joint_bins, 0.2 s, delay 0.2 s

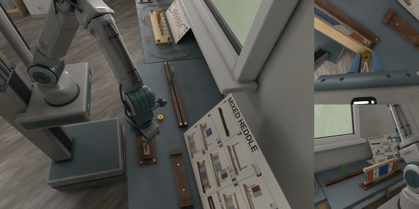R joints 12 33 -43 105 28 54 77, 415 -340 155, 0 1 -100, 60 -80 -1, 25. Torso joints 429. Camera 409 -678 790, 10 60 -79, 98 -18 -1

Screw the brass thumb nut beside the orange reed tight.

116 138 107 129 146 135 207 0 128
